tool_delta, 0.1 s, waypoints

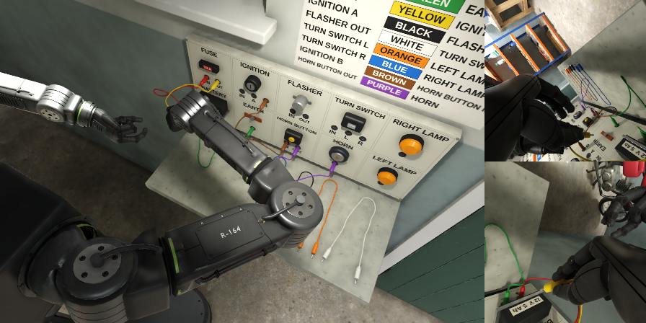R -143 659 558, 28 64 72, -91 42 -2, 3, tips 11 30 105, 20 44 106, 5 47 106, -8 36 47, -18 35 42. L -276 659 536, 81 31 50, -42 -28 86, 22, tips 13 -22 105, 20 -56 106, 5 -57 105, -8 -34 56, -18 -33 50. Base. Camera 868, -1 84 54, 100 1 0

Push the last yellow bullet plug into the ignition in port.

R503470508521481474497t503515496i498491497m500493497r500499501l501499501 L485496506496497497501t500501500i500500500m500500500r500500500l500500500 B500500500
